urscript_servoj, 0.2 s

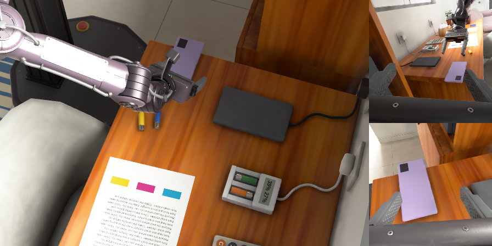R joints 38 62 -70 79 -40 33 -159, 460 -242 71, 14 78 -61, 98 -18 1, 94. L joints 22 71 -80 110 19 32 -154, 393 107 190, 43 -90 -7, -86 -39 -33, 110. Torso joints 789. Camera 724 -1030 1333, -15 46 -88, 95 32 0
servoj([0.6620, 1.0871, -1.2275, 1.3809, -0.7018, 0.5843, -2.7775]) # right
rq_move(36) # right
servoj([0.3924, 1.2354, -1.4012, 1.9231, 0.3358, 0.5604, -2.6922]) # left
rq_move(0) # left
set_torso([0.789])

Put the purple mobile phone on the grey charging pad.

servoj([0.7141, 1.0389, -1.2953, 1.3695, -0.7804, 0.5956, -2.8733]) # right
